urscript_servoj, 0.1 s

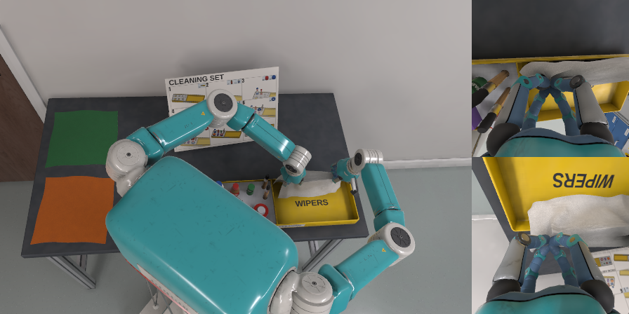R joints 66 37 -67 67 85 -69 -49, 570 -173 908, 8 25 -96, 3 97 26, 0, tips 0 -9 120, 6 0 118, 0 4 117, -6 0 119. L joints 87 9 -94 75 -103 68 83, 456 -49 905, 21 0 -98, 98 -7 21, 3, tips 0 9 120, 10 0 120, 0 -8 120, -5 0 119. Torso joints 521. Base. Camera -219 -175 2167, 43 23 -87, 59 -80 8
servoj([1.1436, 0.6525, -1.1645, 1.1721, 1.4767, -1.1998, -0.8540]) # right
rq_move(255) # right
set_thumb([0.000, -0.009, 0.120]) # right
set_index([0.006, 0.000, 0.118]) # right
set_middle([0.000, 0.004, 0.117]) # right
set_ring([-0.006, 0.000, 0.119]) # right
servoj([1.5226, 0.1620, -1.6334, 1.3047, -1.7968, 1.1873, 1.4494]) # left
rq_move(248) # left
set_thumb([0.000, 0.009, 0.120]) # left
set_index([0.010, 0.000, 0.120]) # left
set_middle([0.000, -0.008, 0.120]) # left
set_ring([-0.005, 0.000, 0.119]) # left
set_torso([0.521])
set_base([0.000, 0.000, 0.0000])

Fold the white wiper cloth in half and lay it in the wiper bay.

servoj([1.1620, 0.6739, -1.1468, 1.2057, 1.4875, -1.2227, -0.8368]) # right
set_thumb([0.000, 0.017, 0.099]) # right
set_index([-0.026, 0.000, 0.086]) # right
set_middle([0.000, -0.025, 0.087]) # right
set_ring([0.027, 0.000, 0.085]) # right
servoj([1.5537, 0.1858, -1.6123, 1.3362, -1.7745, 1.2157, 1.4497]) # left
rq_move(255) # left
set_thumb([0.000, -0.005, 0.110]) # left
set_index([-0.015, 0.000, 0.104]) # left
set_middle([0.000, 0.014, 0.103]) # left
set_ring([0.014, 0.000, 0.104]) # left
set_base([0.000, 0.000, -0.0001])
